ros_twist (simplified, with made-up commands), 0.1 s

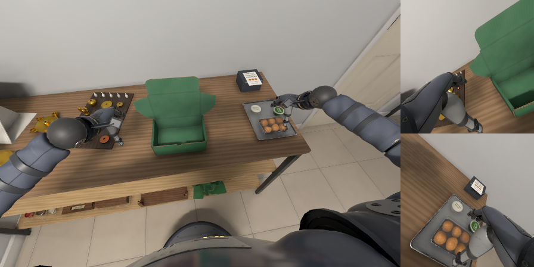R 548 -451 903, 0 0 -100, 100 2 0, 96, tips 15 -12 123, 21 106 124, 4 106 126, -13 107 121, -28 104 102. L 526 211 981, 17 -14 -98, -98 0 -17, 96, tips 15 12 123, 21 -104 125, 4 -107 125, -12 -107 122, -28 -104 102. Base. Head -10 55. Camera 121 -13 1462, 56 -10 -82, -17 -98 0

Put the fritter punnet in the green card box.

right_twist: {linear: {x: 0.002, y: 0.005, z: -0.111}, angular: {x: 0.00, y: 0.00, z: 0.00}}
right_gripper: {position: 0.096}
right_thumb: {thumb_x: 0.000, thumb_y: 0.000, thumb_z: 0.000}
right_index: {index_x: 0.000, index_y: 0.000, index_z: 0.000}
right_middle: {middle_x: 0.000, middle_y: 0.000, middle_z: 0.000}
right_ring: {ring_x: 0.000, ring_y: 0.000, ring_z: 0.000}
right_little: {little_x: 0.000, little_y: 0.000, little_z: 0.000}
left_twist: {linear: {x: 0.000, y: 0.000, z: 0.000}, angular: {x: 0.00, y: 0.00, z: 0.00}}
left_gripper: {position: 0.096}
left_thumb: {thumb_x: 0.000, thumb_y: 0.000, thumb_z: 0.000}
left_index: {index_x: 0.000, index_y: 0.000, index_z: 0.000}
left_middle: {middle_x: 0.000, middle_y: 0.000, middle_z: 0.000}
left_ring: {ring_x: 0.000, ring_y: 0.000, ring_z: 0.000}
left_little: {little_x: 0.000, little_y: 0.000, little_z: 0.000}
cmd_vel: {linear: {x: 0.000, y: 0.000}, angular: {z: 0.00}}
head: {pan: 0.00, tilt: 0.00}
